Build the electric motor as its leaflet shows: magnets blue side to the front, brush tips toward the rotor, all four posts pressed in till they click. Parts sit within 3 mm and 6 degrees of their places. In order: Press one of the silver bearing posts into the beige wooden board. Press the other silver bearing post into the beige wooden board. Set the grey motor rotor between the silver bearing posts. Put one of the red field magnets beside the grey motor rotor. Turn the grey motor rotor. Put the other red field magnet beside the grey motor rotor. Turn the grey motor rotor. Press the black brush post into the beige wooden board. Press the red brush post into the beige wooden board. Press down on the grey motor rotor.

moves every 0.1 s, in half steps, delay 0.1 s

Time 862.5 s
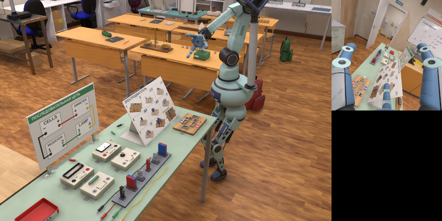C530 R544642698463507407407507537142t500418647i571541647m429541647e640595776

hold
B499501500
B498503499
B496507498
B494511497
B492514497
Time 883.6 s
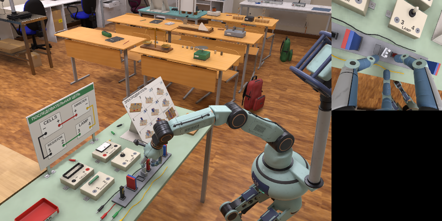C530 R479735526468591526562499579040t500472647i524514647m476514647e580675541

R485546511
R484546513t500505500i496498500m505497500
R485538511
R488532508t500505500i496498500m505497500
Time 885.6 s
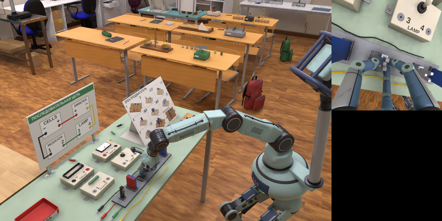C530 R474749529468592525562500579011t500482647i506504647m486508647e576680542

Rt500527484i471482471m531482474
Rt500526484m528484476
Rt500526483i472482471
hold
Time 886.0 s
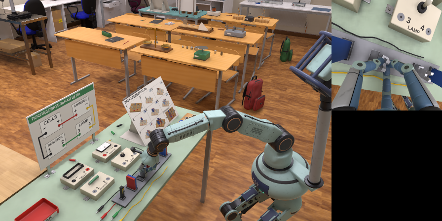C530 R474749529468592525562500579002t500486645i502504645m492504643e576680542

Rt500525484
Ri472481472
R500496500
R500486500
R500470500
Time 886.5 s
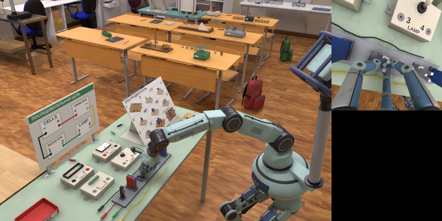C530 R474748529468592525562500579002t500486645i502504645m492504643e576680542

R498450499
R498432506499498502500
R497416518497496503500
R502414539494494504500
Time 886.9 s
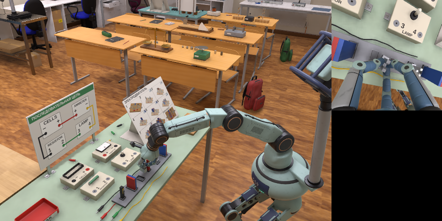C530 R474738530467591524561501579002t500486645i502504645m492504643e577679543

R508426563493490502500
R518442582494490500500
R529460592495492496500
R539474596498494495500
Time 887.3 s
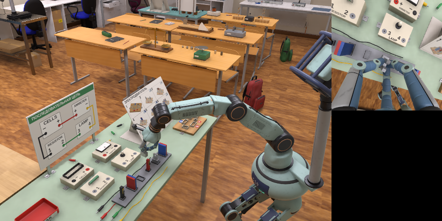C530 R475722542465592518556505583002t500486645i502504645m492504643e583668551

R541484595500496496500
R544488594500496496500
R547490597500496496500
R547492595501496498500
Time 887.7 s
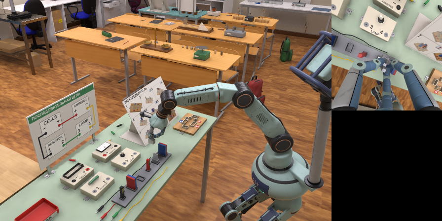C530 R484718563467593515553505585002t500486645i502504645m492504643e592656560

R547494595501496498500
R550496594501496498500
R551500592503496499500
R553502591
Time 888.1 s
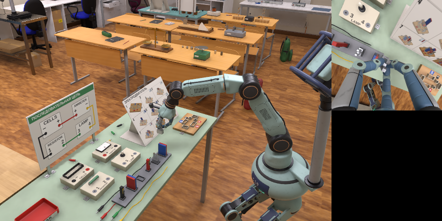C530 R495717584467593514550504587002t500486645i502504645m492504643e602648566

R553502591504498501500
R553502591504498501500
R555504591504498501500
R556508590504498501500
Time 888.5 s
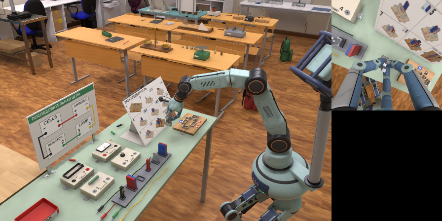C530 R506717604466593516548503588002t500486645i502504645m492504643e610643569

R555512587504498501500
R555520585506498502500
R554530584506498502500
R552542577504498501500
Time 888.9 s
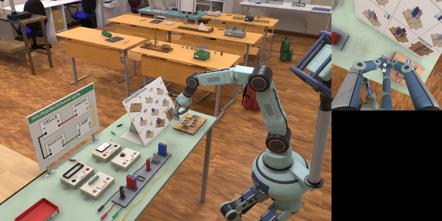C530 R520721625463591518546501589002t500486645i502504645m492504643e616641573

R547554569504498501500
R537556555504498501500
R528550540
R520540527
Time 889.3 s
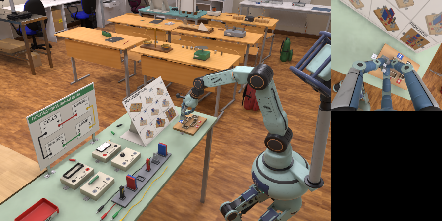C530 R528731638462590519545500590002t500486645i502504645m492504643e615641576

R511526515503498499500
R506514507
hold
hold
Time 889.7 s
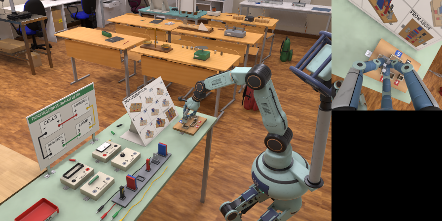C530 R531737642462590520544499590002t500486645i502504645m492504643e614642578

hold
R501500498
R501502498500502500500
R503506497
R503508497
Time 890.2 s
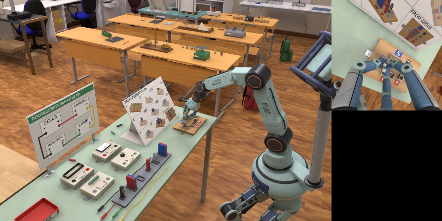C530 R531737642462590520544499590002t500486645i502504645m492504643e614642578

R501510496
R501510496
R503510497
R503510499
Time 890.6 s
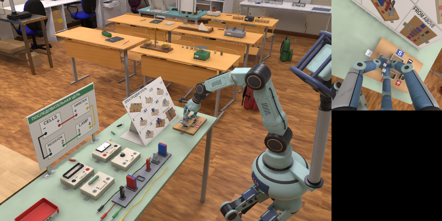C530 R532740641462590520545499589002t500486645i502504645m492504643e614642578

R501512498
R501512498
R501510498500502500500
R500510500
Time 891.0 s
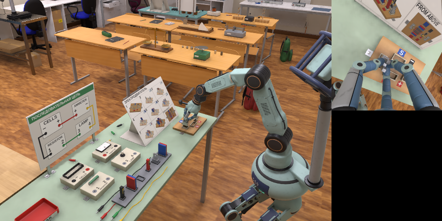C530 R532742641462590520545499590002t500486645i502504645m492504643e613642578

R500512500
R500512500
R500510500
R500510500
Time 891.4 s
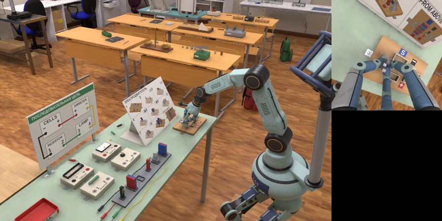C530 R532745641463590520545499589002t500486645i502504645m492504643e612643579

R500510500
R500510500
R500510500
R500512500
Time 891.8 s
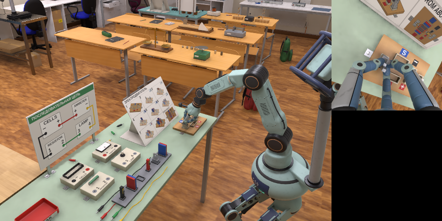C530 R532747641462590520545499589002t500486645i502504645m492504643e611644580

R500512500
R498514499
R497518501
R497522501
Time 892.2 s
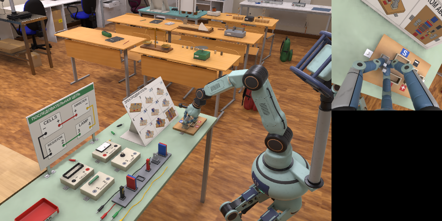C530 R532748641462590521545499589002t500487645i502504645m492504643e611644580

R497526501
R500500500
hold
R497502501
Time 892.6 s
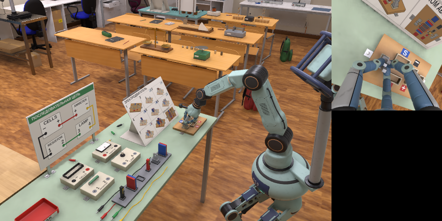C530 R532748641462590520545499589002t500487645i502504645m492504643e611644580

hold
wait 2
R500498500
R500494500
hold
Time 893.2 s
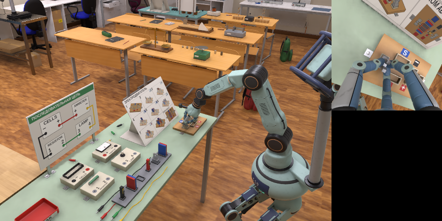C530 R532748641462590520545499589002t500487645i502504645m492504644e611644580

hold
hold
hold
hold
R500500500
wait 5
Ri473481472
Ri474481472
Rt500518490i481486482m519488485
Rt500505498i496495496m504496497
Rt500499500i504500500m496501500
Rt500497500i506501500m494501500
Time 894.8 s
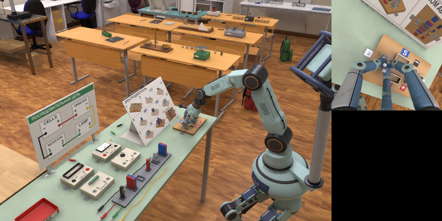C530 R532748641462590520545499589003t500486645i502505645m492505644e611644580

Rt500495499i509503500m492502500
Rt500489500i520508501m489505502
Rt500490501i521508501m490506502
Rt500497501i512505501m494505502
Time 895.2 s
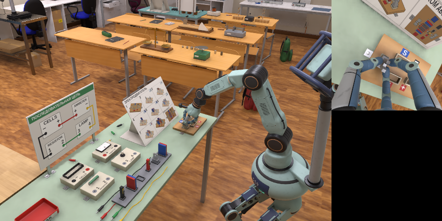C530 R532748641462590520545499589019t500479645i512508645m484507644e611644580

Rt500501501i503501501
Ri498499501
Rm500500501
hold
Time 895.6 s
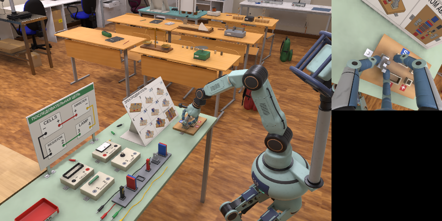C530 R532748641462590520545499589034t500476646i523512647m478512646e611644580

Ri499500500m501500500
R500498500
R503488499i499500500m501500500
R508476495t500496500i502502500m498502500
R514460490
R518446481
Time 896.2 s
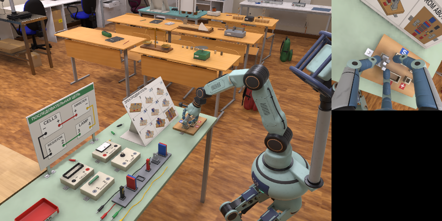C530 R533745640462590520545499589034t500475646i522513647m478512647e612643579

R507438460
R490440436
R471458418
R459478410
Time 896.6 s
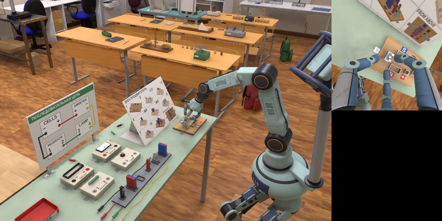C530 R534733632462590521545499589039t500472646i524514647m476514647e620639571

R454494406
R451502402
R451506402
R453504403
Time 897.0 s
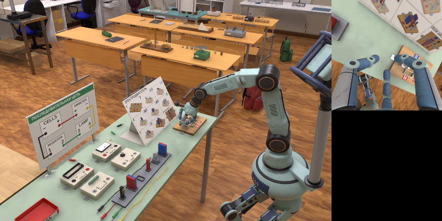C530 R524730611463590521545498589040t500472646i524514647m476514647e621639567

R454500401499498504500
R456498402500500504500
R456494402500500506500
R454494401500500506500
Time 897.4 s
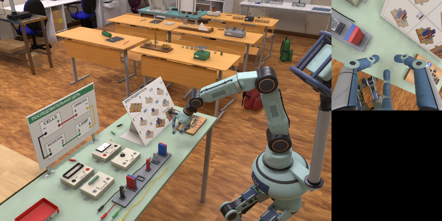C530 R514730590461590521545499589040t500472646i524514647m476514647e618640564

R456494402502500507500
R458496403503500508500
R460500403503502510500
R465506412503502508500
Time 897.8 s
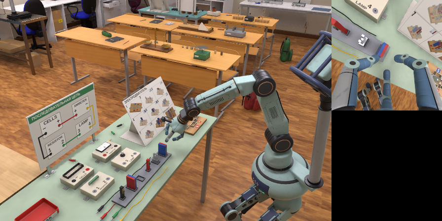C530 R505729568457587523546499589040t500472646i524514647m476514647e613643560

R471510429502502507500
R478512445502502507500
R485512466
R491508479501500503500
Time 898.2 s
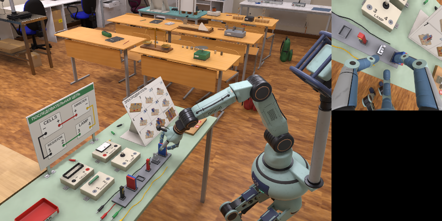C530 R498731553453585526548500588040t500472646i524514647m476514647e607646555

hold
hold
hold
hold
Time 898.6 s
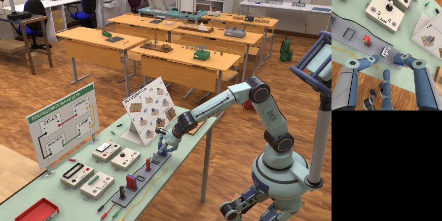C530 R497732550452584526548500588040t500472646i524514647m476514647e605647554

R497508503
R492516505
R486530508
R481542512502502501500
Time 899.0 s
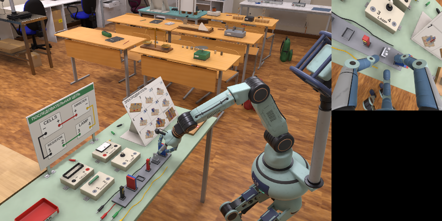C530 R496733550452584526548500588040t500472646i524514647m476514647e604648554

R475550516
R473550515t500506500i496497500m504497500
R475544514t500510500
R481534510t500505500i496497500m504497500
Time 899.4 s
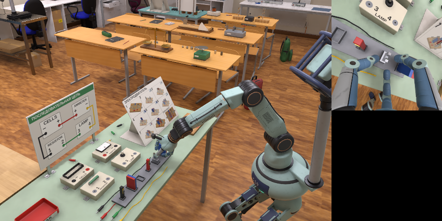C530 R491743553453584527549499587038t500473646i523514647m477513647e597653553

R488524508t500505500i495498500m505498500
R492514505i495498500m505498500
Rt500503499i496498498m503498499
Rt500510496i488492494m510493495
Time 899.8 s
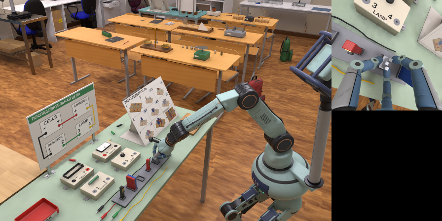C530 R488749555452584527549499587022t500481647i518511647m485510646e594656553

Rt500516492i481489489m517489490
Rt500521488i475486483m524486483
Rt500518490i484489488m516489488
Ri488489492m512489491
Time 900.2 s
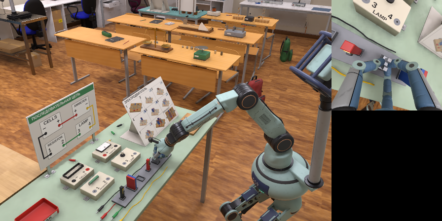C530 R488749555452584527549499587004t500487644i506506642m494506642e593656553

Ri486489489
Rt500518490i485488488m513488490
Ri485488487m514487489
R500498500t500519489i484487486m514486488
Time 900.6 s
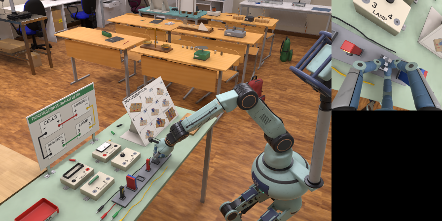C530 R488749555452584527549499587003t500488644i506506642m494506642e593656553

R500490500i483486486m515486488
R500478500t500520488i483486485m515485487
R500460500
R501440503t500521487i482485483m516485486
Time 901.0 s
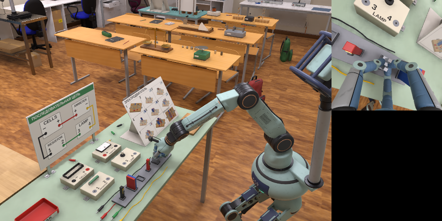C530 R488747555452584527549499587003t500488644i505506642m494506642e594655553

R507424520498498499500i481485483m516484486
R515416540496498499500
R525424563494496498500t500522486i480484482m517483485
R532438580495496496500t500523485i480484481m517483484
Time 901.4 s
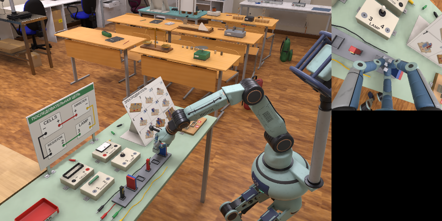C530 R489731560452584526548500588003t500488644i505506642m494506642e601650556

R536454591495496496500i480483480m518483483
R540466597t500524485m518482483
R543474600497498497500
R546480599497498497500
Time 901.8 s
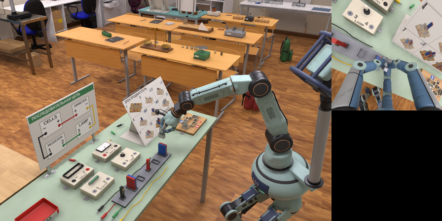C530 R497721579453586521545503589003t500488644i505506642m494505642e611643562

R547486597
R549488598
R551490596501498498500i480482480m517482484
R551494596
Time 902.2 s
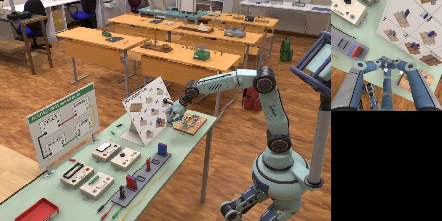C530 R507717600454587519544504590003t500488644i505506642m494505642e618640566

R552496599502500501500
R553498597
R554500595504502501500
R555502593503502503500t500524484i480482479m516482485
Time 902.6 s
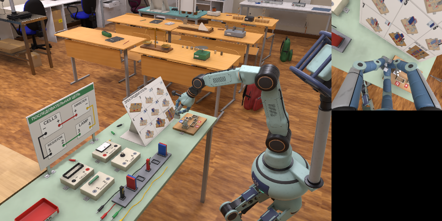C530 R519716622453586519543503590003t500488644i505506642m494505642e622638568

R556504596503502503500
R556510594504502501500
R557518592504502501500
R556528590503502503500
